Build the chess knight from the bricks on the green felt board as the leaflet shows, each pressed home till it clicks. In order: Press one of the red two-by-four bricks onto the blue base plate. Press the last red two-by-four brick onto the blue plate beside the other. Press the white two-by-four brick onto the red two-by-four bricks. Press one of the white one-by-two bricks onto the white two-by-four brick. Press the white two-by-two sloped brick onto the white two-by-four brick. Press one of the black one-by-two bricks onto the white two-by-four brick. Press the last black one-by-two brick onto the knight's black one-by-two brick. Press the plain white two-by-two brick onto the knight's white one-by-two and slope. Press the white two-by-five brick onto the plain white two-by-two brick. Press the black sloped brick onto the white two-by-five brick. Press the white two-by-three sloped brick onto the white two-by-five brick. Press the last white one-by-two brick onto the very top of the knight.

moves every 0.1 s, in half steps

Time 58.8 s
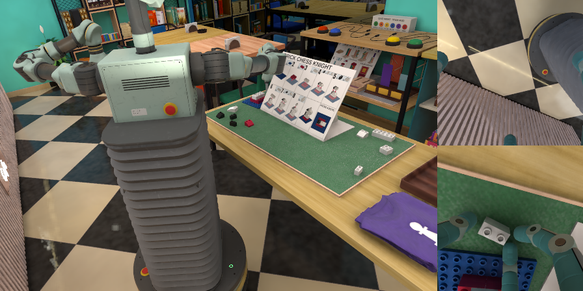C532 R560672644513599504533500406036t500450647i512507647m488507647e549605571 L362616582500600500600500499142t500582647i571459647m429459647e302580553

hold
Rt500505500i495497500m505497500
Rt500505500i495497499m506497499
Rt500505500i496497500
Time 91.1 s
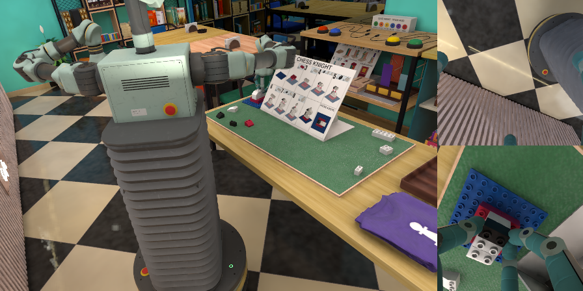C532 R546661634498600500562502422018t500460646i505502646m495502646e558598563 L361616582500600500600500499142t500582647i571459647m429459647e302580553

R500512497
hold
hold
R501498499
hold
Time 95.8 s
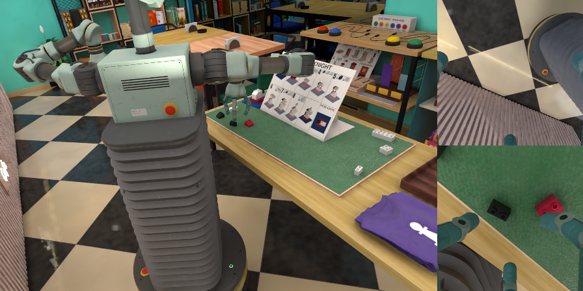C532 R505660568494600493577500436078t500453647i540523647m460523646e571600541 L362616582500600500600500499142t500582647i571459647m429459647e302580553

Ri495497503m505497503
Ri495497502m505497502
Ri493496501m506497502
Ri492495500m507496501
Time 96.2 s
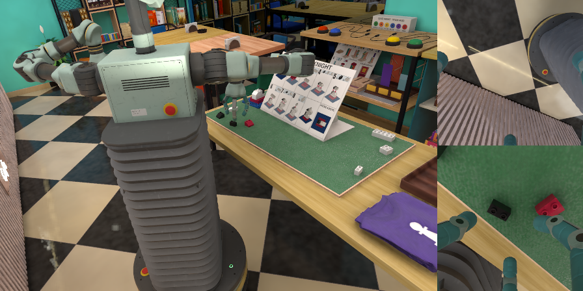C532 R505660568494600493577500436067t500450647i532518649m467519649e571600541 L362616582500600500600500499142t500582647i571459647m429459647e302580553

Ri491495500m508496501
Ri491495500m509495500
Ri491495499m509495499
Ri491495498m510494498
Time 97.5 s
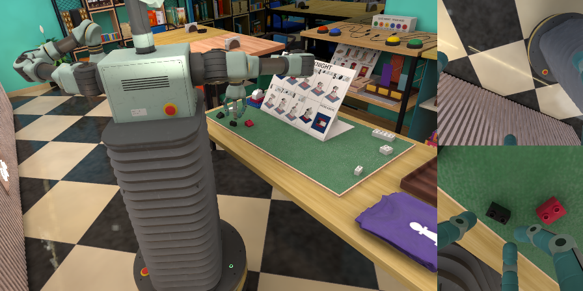C532 R505662568494600493577500436036t500450647i512507647m488507647e571602541 L361616582500600500600500499142t500582647i571459647m429459647e302580553

R500552500
R501544499
R501528499
R500514497
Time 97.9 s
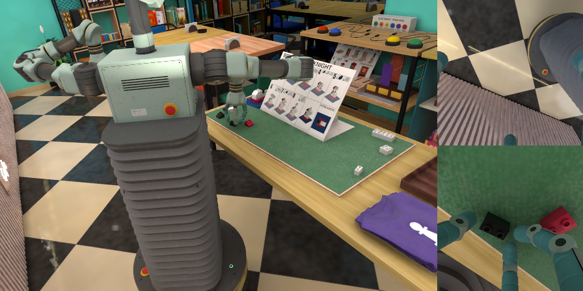C532 R505671568494600493577500436036t500450647i512507647m488507647e571605541 L362616582500600500600500499142t500582647i571459647m429459647e302580553

hold
hold
hold
Rt500504500i496498500m504498500
Rt500505500m505497500
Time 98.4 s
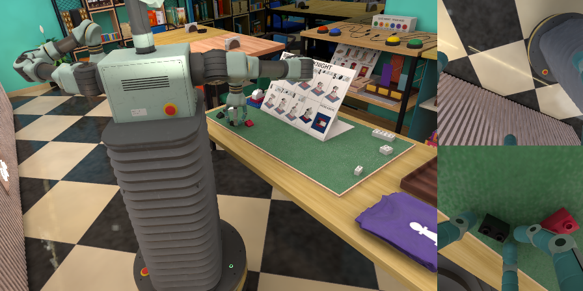C532 R505671568494600493577500436034t500451647i511506647m489506647e570606540 L361616582500600500600500499142t500582647i571459647m429459647e302580553

Rt500505500i495498500m505497500
Rt500505500i495497500m505497500
Rt500505500i495497500m504498500
Rt500505500
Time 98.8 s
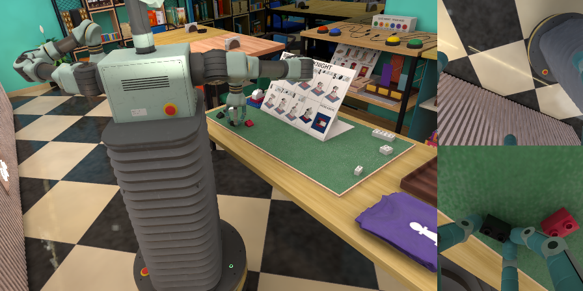C532 R505671568494600493577500436023t500457647i507504648m493503648e570606540 L362616582500600500600500499142t500582647i571459647m429459647e302580553

Rt500501499i497499498m504498498
Rt500509498i488493492m513493491
Rt500517496i478488484m523487483
Rt500523493i473485477m528485476
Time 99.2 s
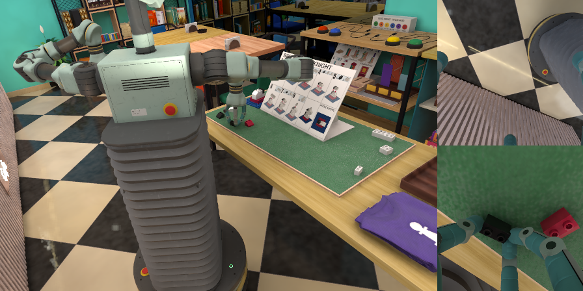C532 R505671568494600493577500436019t500459646i506502647m495502647e570606540 L362616582500600500600500499142t500582647i571459647m429459647e302580553

Ri473486478m527485477
R500488500t500523493i473486478m528485477
R501474501
R507450517
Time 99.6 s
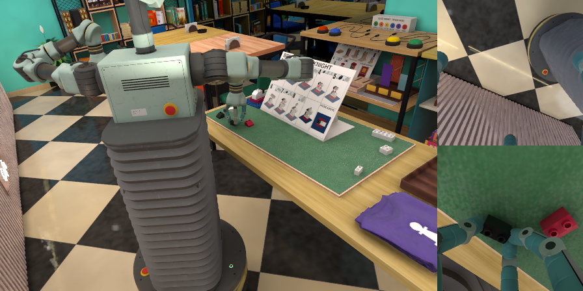C532 R505670568494600493577500436018t500460646i505502646m495502647e571605541 L362616582500600500600500499142t500582647i571459647m429459647e302580553

R515432537500502500500
R531428573500504500500
R544432607500508500500
R555446633500512500500
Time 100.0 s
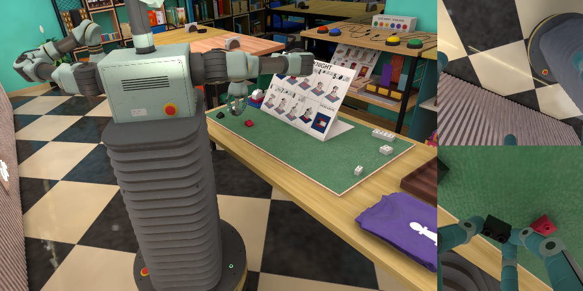C532 R508662575494600493576500435018t500460646i505502646m495502647e571600543 L361616582500600500600500499142t500582647i571459647m429459647e302580553

R562458650500514500500
R569466653500516500500
R575470653500516500500
R585470648500516500500
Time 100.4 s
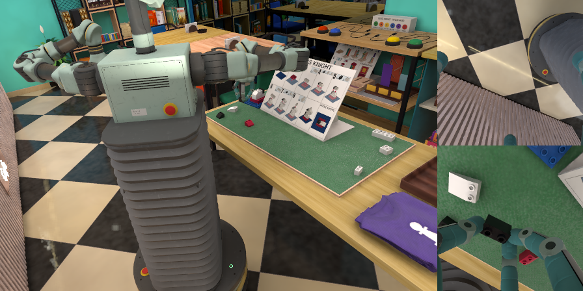C532 R519655601493600493570500429018t500460646i505502646m495502647e567597551 L362616582500600500600500499142t500582647i571459647m429459647e302580553

R593470642501516499500
R602470632501516499500
R607472617501514499500
R600484598
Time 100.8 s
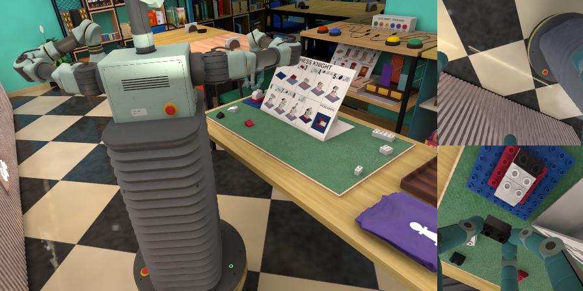C532 R534651623492599493564499423018t500460646i505502646m495502647e561593560 L362616582500600500600500499142t500582647i571459647m429459647e302580553

R585498576
R558514549503502497500
R533524527
hold
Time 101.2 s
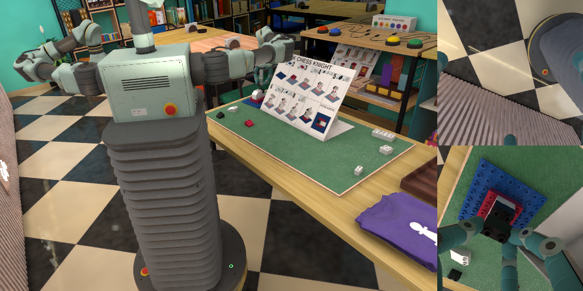C532 R544651633492599493562499422018t500460646i505502646m495502647e556592566 L362616582500600500600500499142t500582647i571459647m429459647e302580553

R504512501
hold
hold
hold
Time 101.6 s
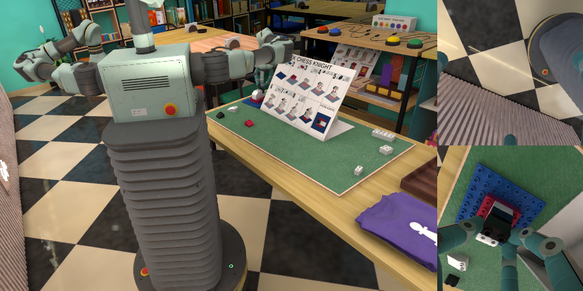C532 R546654634493600494562499422018t500460646i505502646m495502647e556593567 L362616582500600500600500499142t500582647i571459647m429459647e302580553

hold
R500498497500502503500
R501500496499502504500
hold
R501500496500500503500
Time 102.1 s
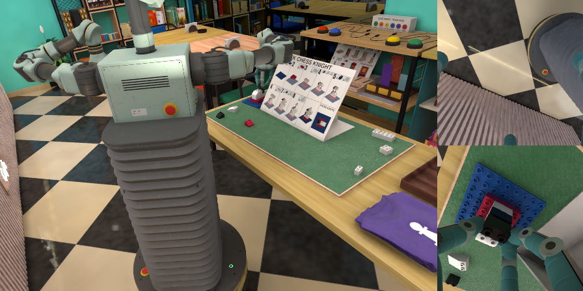C532 R546654633492599494561500421018t500460646i505502646m495502647e556593566 L362616582500600500600500499142t500582647i571459647m429459647e302580553

hold
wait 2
R497496497
hold
hold
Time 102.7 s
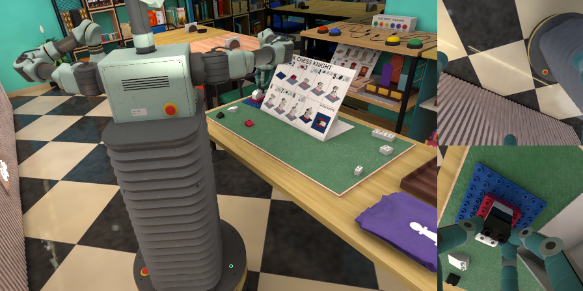C532 R546654633491599494562501421018t500460646i505502646m495502647e556593566 L362616582500600500600500499142t500582647i571459647m429459647e302580553

R497498497
R497500497499500499500
R497504497
R499506499
R500508497
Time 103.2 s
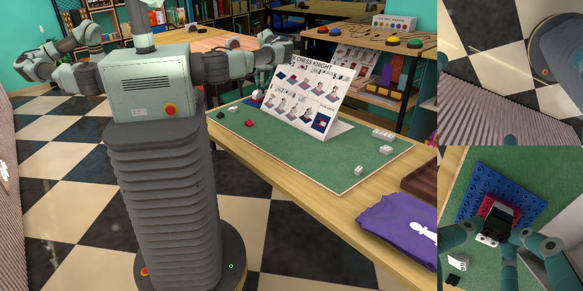C532 R545655633492599493562500421018t500460646i505502646m495502647e556593567 L362616582500600500600500499142t500582647i571459647m429459647e302580553

R500508497
R500512497
R500514497
R500518497
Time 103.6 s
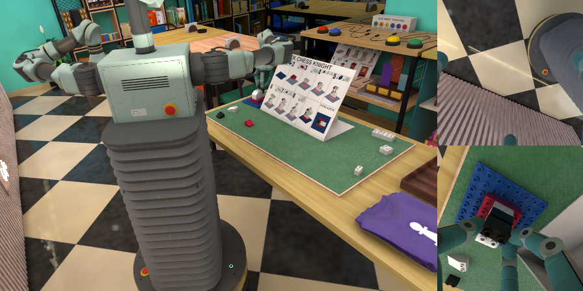C532 R545655633491599494562501421018t500460646i505502646m495502647e556594567 L361616582500600500600500499142t500582647i571459647m429459647e302580553

R501498499500500500500t500522494
hold
hold
R500500497
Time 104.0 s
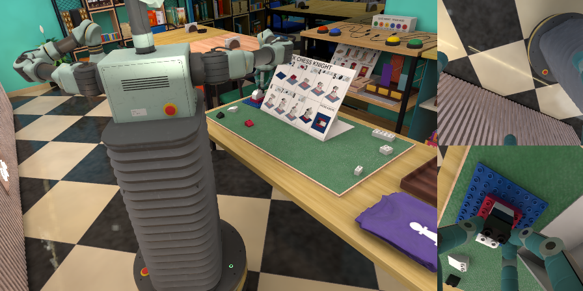C532 R545655634491599494562501421018t500460646i505502646m495502647e556594567 L361616582500600500600500499142t500582647i571459647m429459647e302580553

hold
hold
R500494494
R501488496
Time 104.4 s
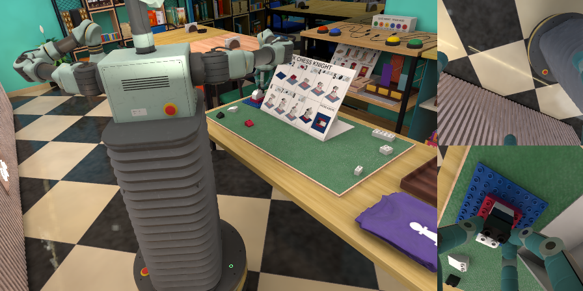C532 R545655633491599494562501421018t500460646i505502646m495502647e556594566 L362616582500600500600500499142t500582647i571459647m429459647e302580553

R501488496497500500500
hold
R500494497499498501500
R500496497499498501500
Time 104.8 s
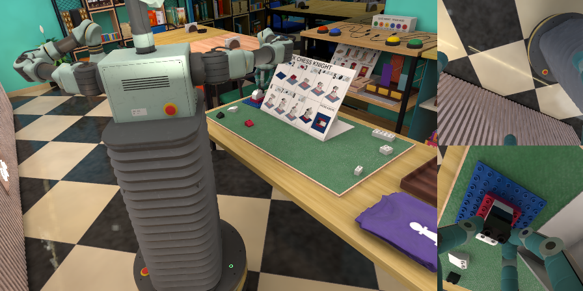C532 R546654633491599493562500421018t500460646i505502646m495502647e556593567 L362616582500600500600500499142t500582647i571459647m429459647e302580553

R501500496
hold
R500502497
hold
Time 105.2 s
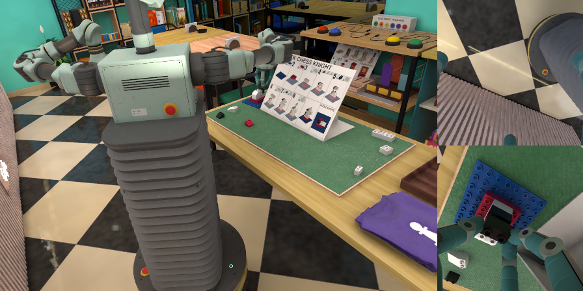C532 R546654633491599492562500422018t500460646i505502646m495502647e556593567 L362616582500600500600500499142t500582647i571459647m429459647e302580553

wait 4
R497498497
R497502497
R499506499
R500508497
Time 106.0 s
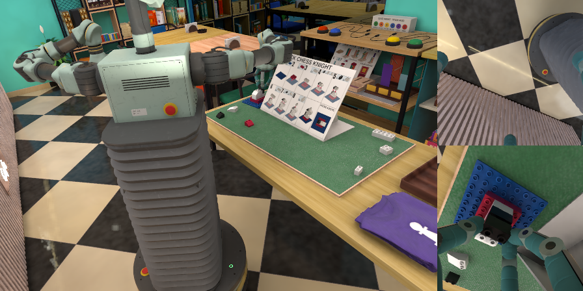C532 R545655633491599492562500422018t500460646i505502646m495502647e556593567 L362616582500600500600500499142t500582647i571459647m429459647e302580553

R500508497
R500510497
R501514499500500500500
R501516499
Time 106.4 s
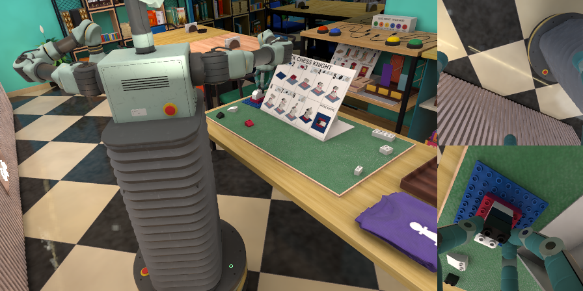C532 R545656633491599493562500422018t500460646i505502646m495502647e556594567 L361616582500600500600500499142t500582647i571459647m429459647e302580553

R500512497
hold
R500512497
hold
R501498499500500500500
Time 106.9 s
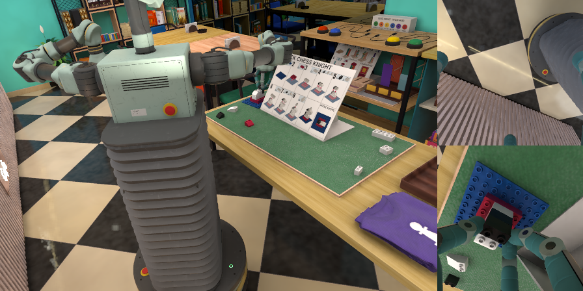C532 R545656633490599494562501422018t500460646i505502646m495502647e556594567 L361616582500600500600500499142t500582647i571459647m429459647e302580553

hold
hold
R500500497
hold
hold
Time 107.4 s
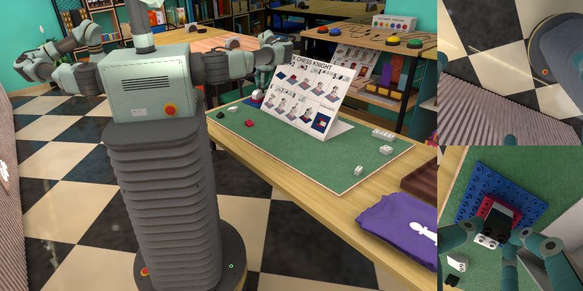C532 R545656633490599494562501422018t500460646i505502646m495502647e556594567 L361616582500600500600500499142t500582647i571459647m429459647e302580553

R498500496499500499500t500517496i479489485m522488484
R498498496t500506499i492496496m508496496
Rt500499500i501500500m499500500
R498494496t500498500i502501500m498501500
R498486496t500498499i502501499m497501499
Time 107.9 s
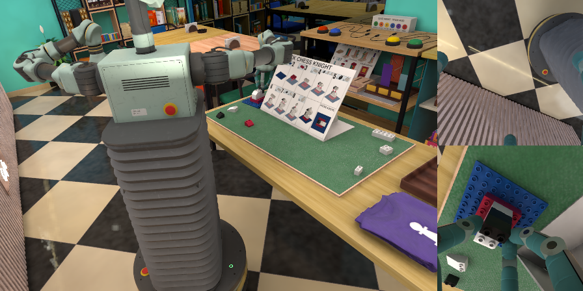C532 R546656633491599493562500422023t500457646i507503647m493503647e556594567 L362616582500600500600500499142t500582647i571459647m429459647e302580553

R497472495t500497499i503502499m497502499
R488450489t500488500i516510500m484510500
R475432480t500481501i530518500m471518500
R445428459i529517500m471517500
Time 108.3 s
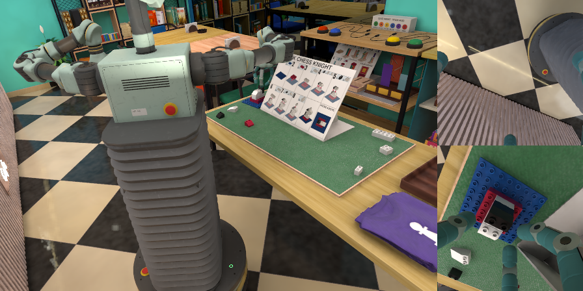C532 R544650632491599493562500422053t500445646i521512647m479512647e557591566 L362616582500600500600500499142t500582647i571459647m429459647e302580553

R417436437t500494500
R399454415t500502500
R398470395t500505500i503502500
R421484375t500506500m499501500
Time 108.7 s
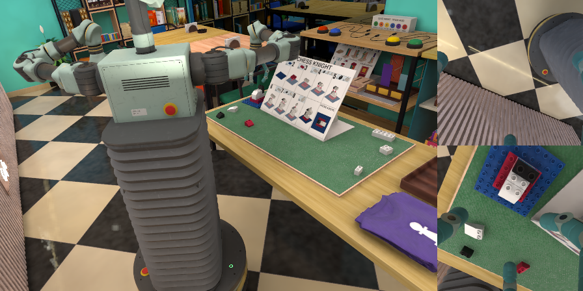C532 R533642623491599493562500422085t500440647i540523646m460523647e562589560 L362616582500600500600500499142t500582647i571459647m429459647e302580553

R454492357499500501500t500506500
R497500344t500507500
R529506338499504501500t500507500
R555508340499514501500t500506500
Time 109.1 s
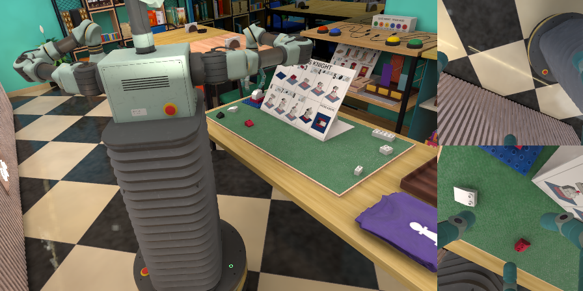C532 R527642599491599494562500422080t500450647i540523647m460523647e571589544 L361616582500600500600500499142t500582647i571459647m429459647e302580553

R569510342500526500500
R575510344500538500500
R578510344500548497500
R577510346500560497500
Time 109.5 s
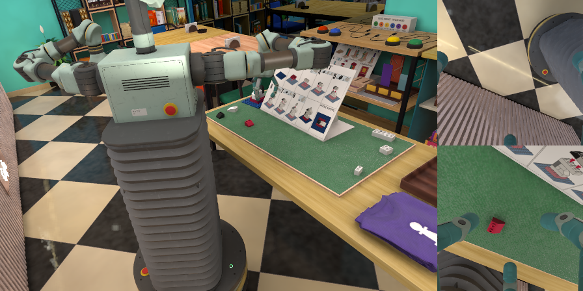C532 R538644575490599496548501412078t500453647i540523647m460523647e580586517 L362616582500600500600500499142t500582647i571459647m429459647e302580553

R577508346500568494500
R577510346500576494500
R577508346500580494500e463446308
R577510346500584494500e447458310
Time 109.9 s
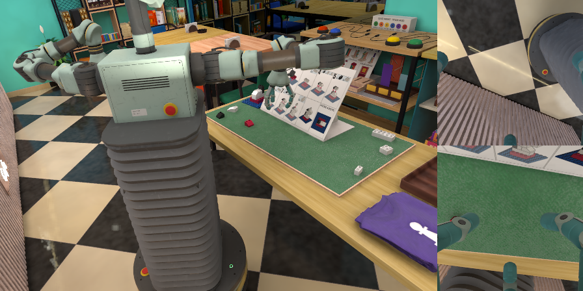C532 R550646551492600499511500401078t500453647i540523647m460523647e578576486 L362616582500600500600500499142t500582647i571459647m429459647e302580553

R578510347498586496500e434468322
R583512351498588496500e425476338
R593514358497588495500e423484358
R605514368497586495500e429494385
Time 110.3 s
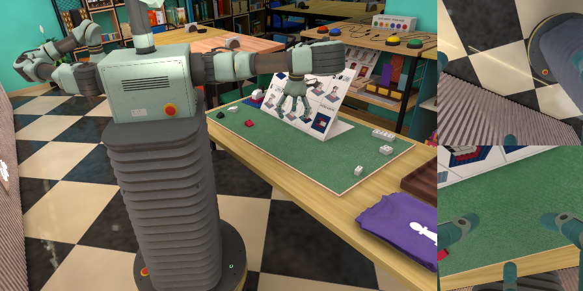C532 R564648528495600502465500406078t500453647i540523647m460523647e567571459 L362616582500600500600500499142t500582647i571459647m429459647e302580553

R615518378497582495500e440502414
R629520390496578496500e459506444
R638522403496574496500e477510469
R647524417496566496500e498514496
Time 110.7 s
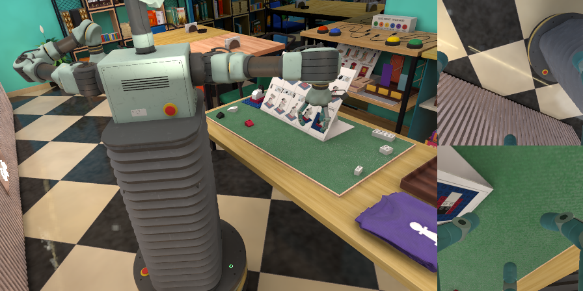C532 R580651513497600502432499427078t500453647i540523647m460523647e559572448 L362616582500600500600500499142t500582647i571459647m429459647e302580553

R652524427496558496500e513522512
R655524432497546497500e526526528
R657524436497534497500e535528542
R655524438
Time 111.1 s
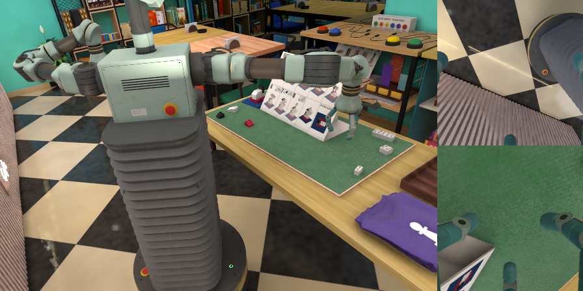C532 R607655500498600501412499453078t500453647i540523647m460523647e562576451 L362616582500600500600500499142t500582647i571459647m429459647e302580553

R650524441
R635520449
R614516457500500497500
R585510468
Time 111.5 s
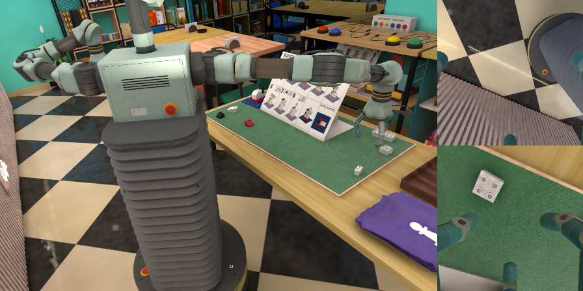C532 R629659491498600500410498457078t500453647i540523647m460523647e569580462 L362616582500600500600500499142t500582647i571459647m429459647e302580553

R560506478
hold
hold
hold
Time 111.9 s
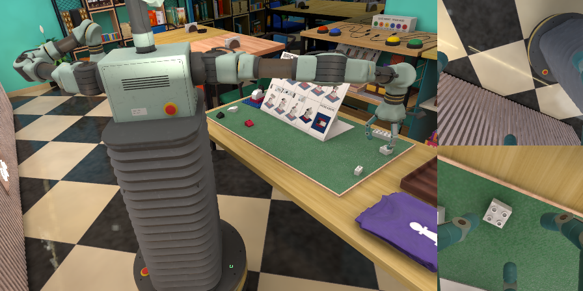C532 R636661489499600500410499457078t500453647i540523647m460523647e573582468 L362616582500600500600500499142t500582647i571459647m429459647e302580553

hold
hold
Rt500497500i491495500m509495500
Ri495497503m505497503
Rt500497500i495497502m505497502
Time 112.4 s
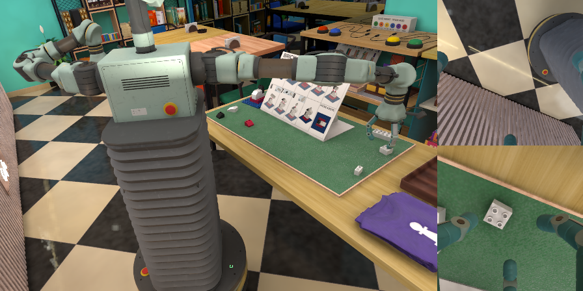C532 R637661489499600500410499456072t500451647i536520647m465520648e573582468 L362616582500600500600500499142t500582647i571459647m429459647e302580553

Ri494497502m505497502
R500496497i492496501m508496501
Ri492496500m508495500
Ri491495500m509495500
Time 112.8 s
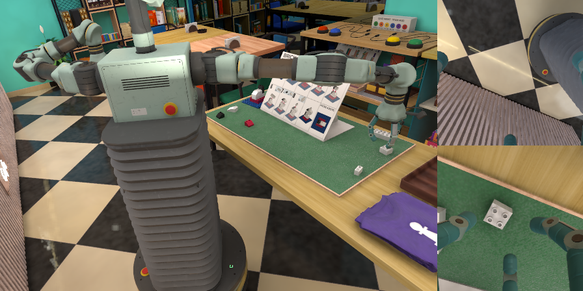C532 R637660489499600500410499456062t500450647i528517649m472516650e573582468 L362616582500600500600500499142t500582647i571459647m429459647e302580553

Ri491495499m509495499
Ri491495499m509495499
Ri491494498m510494498
Ri491495498m509495498
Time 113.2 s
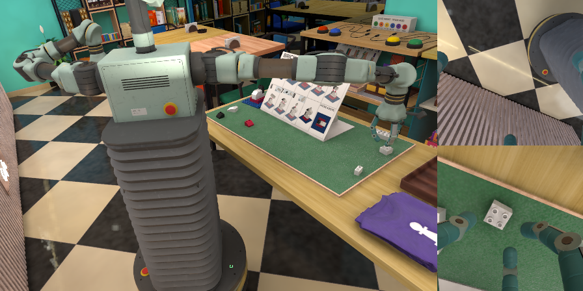C532 R637660489499600500410499457045t500450647i518510648m482510648e573582468 L362616582500600500600500499142t500582647i571459647m429459647e302580553

hold
hold
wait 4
R496496499
hold
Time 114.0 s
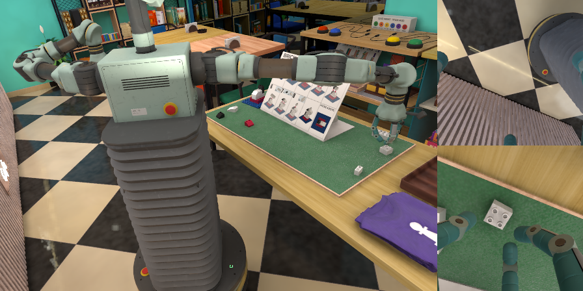C532 R637660489499600500410499456036t500450647i512507647m488507647e573582468 L362616582500600500600500499142t500582647i571459647m429459647e302580553

R497496497
hold
hold
R499510499
R499524499e500520503
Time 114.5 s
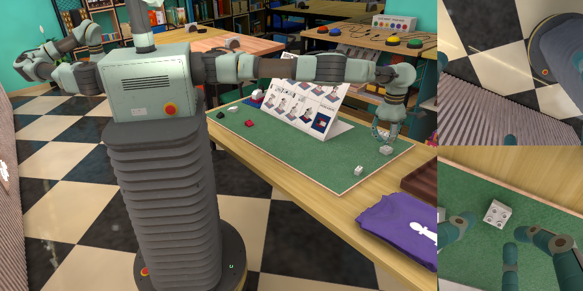C532 R637661489499600500410499456036t500450647i512507647m488507647e573582468 L362616582500600500600500499142t500582647i571459647m429459647e302580553

R499540499e502532504 Le500504503
R499550499
R499550499
R499544499500500497500
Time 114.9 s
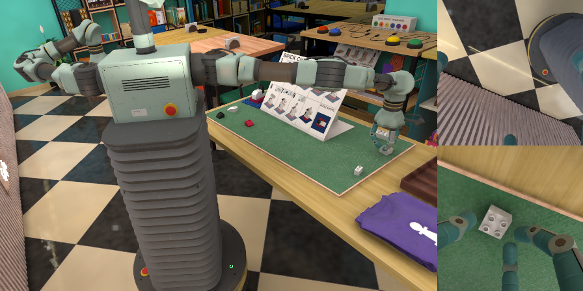C532 R637668489499600500410499457036t500450647i512507647m488507647e573588469 L362616582500600500600500499142t500582647i571459647m429459647e302581553

R499528499
hold
R497504497500500500500
hold
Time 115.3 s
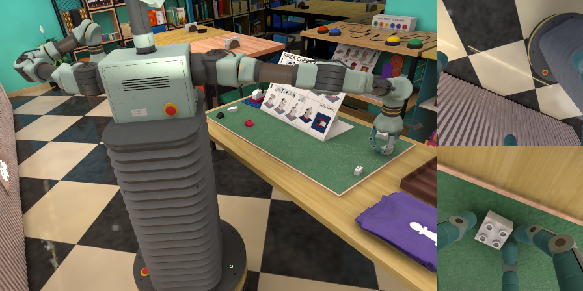C532 R637672488500600500410500457036t500450647i512507647m488507647e573590469 L362616582500600500600500499142t500582647i571459647m429459647e302581553

R499498499
hold
Rt500504500i496498500m504498500
Rt500505500i496497500m505497500
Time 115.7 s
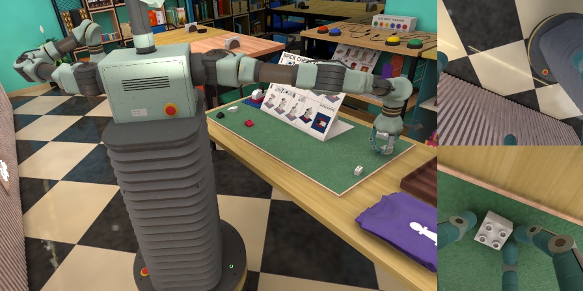C532 R637672489500600500410500457035t500450647i511507647m489507647e573590470 L362616582500600500600500499142t500582647i571459647m429459647e302581553

Rt500505500i495497500m505497500
Rt500505500i495497500m505497500
Rt500505500i495497500m504497500
Rt500505500m504498499
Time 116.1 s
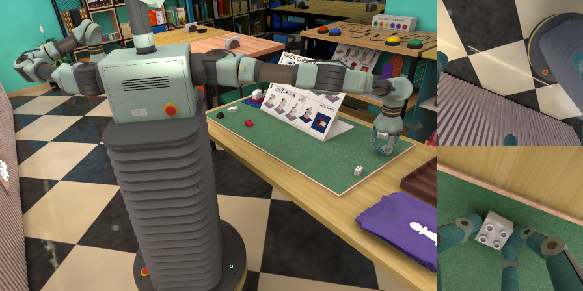C532 R637672489500600500410500457023t500457647i507503648m493503648e573590470 L362616582500600500600500499142t500582647i571459647m429459647e302581553

Rt500501500i497499499
Rt500510498i485492490m515492490
Rt500521494i474486479m526485479
Rt500529490i467482469m533482469
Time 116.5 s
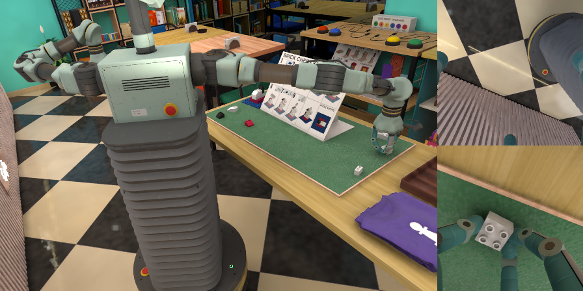C532 R637672489500600500410500457019t500459646i505502647m495502647e573590470 L362616582500600500600500499142t500582647i571459647m429459647e302581553

R499494499i468483470
R499486499
R494472500
R482450502500498500500m533482471
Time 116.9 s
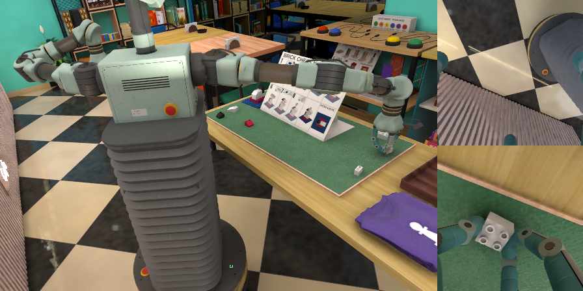C532 R637671489500600500410500457018t500460646i505502647m495502647e573589469 L362616582500600500600500499142t500582647i571459647m429459647e302581553

R462432509500494500500
R430422518500484500500e468442434
R400422528500472500500
R370430540500458500500
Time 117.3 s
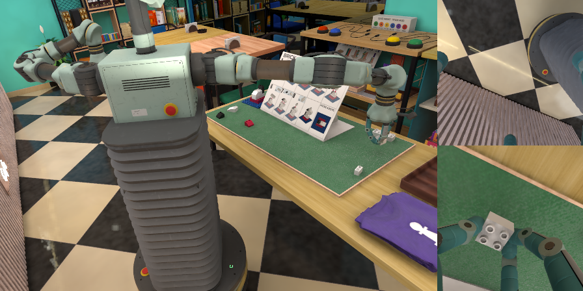C532 R628661491500600500413500451018t500460646i505502647m495502647e569580460 L362616582500600500600500499142t500582647i571459647m429459647e302581553

R355440548500448500500m532482470
R346452558501438501500e454448443
R345460568501430501500e465460461
R349468582501422501500e481466483
